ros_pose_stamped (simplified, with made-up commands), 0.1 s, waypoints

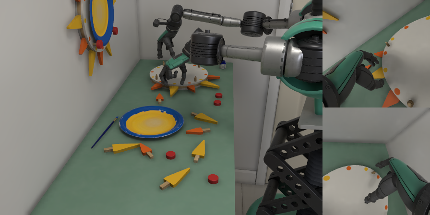R 720 -233 82, -17 8 -98, 87 -46 -19, 96, tips 16 -12 123, 23 102 125, 6 106 125, -10 40 66, -21 39 60. L 593 -50 44, 2 1 -100, -89 -45 -2, 51, tips 15 -14 124, 24 -80 126, 7 -80 126, -10 -41 66, -22 -39 60. Base. Camera 18 1131 603, 42 -78 -46, -89 -46 -3
right_pose: {position: {x: 0.7201, y: -0.2325, z: 0.0816}, orientation: {x: -0.852, y: -0.514, z: 0.053, w: 0.082}}
right_gripper: {position: 0.0960}
right_thumb: {thumb_x: 0.0157, thumb_y: -0.0123, thumb_z: 0.1228}
right_index: {index_x: 0.0234, index_y: 0.1021, index_z: 0.1255}
right_middle: {middle_x: 0.0063, middle_y: 0.1063, middle_z: 0.1254}
right_ring: {ring_x: -0.0098, ring_y: 0.0401, ring_z: 0.0662}
right_little: {little_x: -0.0210, little_y: 0.0388, little_z: 0.0596}
left_pose: {position: {x: 0.5935, y: -0.0502, z: 0.0437}, orientation: {x: -0.852, y: 0.524, z: -0.005, w: 0.009}}
left_gripper: {position: 0.0513}
left_thumb: {thumb_x: 0.0152, thumb_y: -0.0137, thumb_z: 0.1243}
left_index: {index_x: 0.0237, index_y: -0.0798, index_z: 0.1257}
left_middle: {middle_x: 0.0068, middle_y: -0.0803, middle_z: 0.1256}
left_ring: {ring_x: -0.0098, ring_y: -0.0405, ring_z: 0.0660}
left_little: {little_x: -0.0216, little_y: -0.0393, little_z: 0.0595}
base: {forward: 0.0000, left: 0.0000, turn_left: 0.000}

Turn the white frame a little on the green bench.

right_pose: {position: {x: 0.7195, y: -0.2323, z: 0.0818}, orientation: {x: -0.849, y: -0.519, z: 0.054, w: 0.082}}
right_thumb: {thumb_x: 0.0155, thumb_y: -0.0118, thumb_z: 0.1234}
right_index: {index_x: 0.0238, index_y: 0.1048, index_z: 0.1246}
right_middle: {middle_x: 0.0062, middle_y: 0.1052, middle_z: 0.1252}
right_ring: {ring_x: -0.0099, ring_y: 0.0402, ring_z: 0.0654}
right_little: {little_x: -0.0211, little_y: 0.0393, little_z: 0.0592}
left_pose: {position: {x: 0.5918, y: -0.0492, z: 0.0214}, orientation: {x: -0.852, y: 0.523, z: -0.006, w: 0.007}}
left_gripper: {position: 0.0517}
left_thumb: {thumb_x: 0.0154, thumb_y: -0.0137, thumb_z: 0.1243}
left_index: {index_x: 0.0241, index_y: -0.0801, index_z: 0.1257}
left_ring: {ring_x: -0.0098, ring_y: -0.0407, ring_z: 0.0657}
left_little: {little_x: -0.0214, little_y: -0.0393, little_z: 0.0591}
base: {forward: -0.0001, left: 0.0003, turn_left: 0.000}
